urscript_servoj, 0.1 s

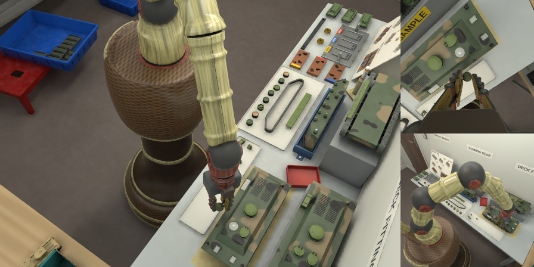R joints 51 25 33 90 0 31 -2, 386 -435 112, 0 0 -100, -75 -66 0, 25. Torso joints 307. Base. Camera 485 -887 1089, -20 56 -80, 94 33 0
servoj([0.8873, 0.4359, 0.5818, 1.5753, 0.0059, 0.5447, -0.0377])
rq_move(207)
set_torso([0.307])
set_base([0.000, 0.000, 0.0000])

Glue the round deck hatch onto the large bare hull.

servoj([0.8705, 0.5016, 0.5331, 1.4758, 0.0014, 0.6204, -0.2612])
rq_move(210)
set_base([0.000, 0.000, 0.0001])
